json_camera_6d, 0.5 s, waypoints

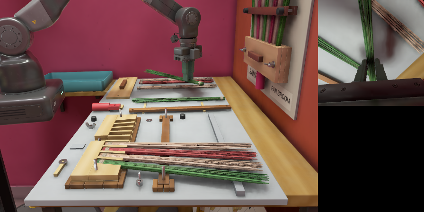R 117 -116 1054, 4 94 35, 77 -25 59, 18. Base. Camera 349, -4 -94 -34
{"arm": {"position": [0.117, -0.116, 1.054], "rotation": [-0.636, -0.242, 0.733, 0.771, -0.250, 0.586], "gripper": 0.018}, "base": [0.000, 0.000, 0.000]}

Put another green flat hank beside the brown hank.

{"arm": {"position": [0.059, -0.068, 0.927], "rotation": [0.066, -0.341, 0.938, 0.997, -0.012, -0.074], "gripper": 0.000}, "base": [0.000, 0.000, 0.000]}
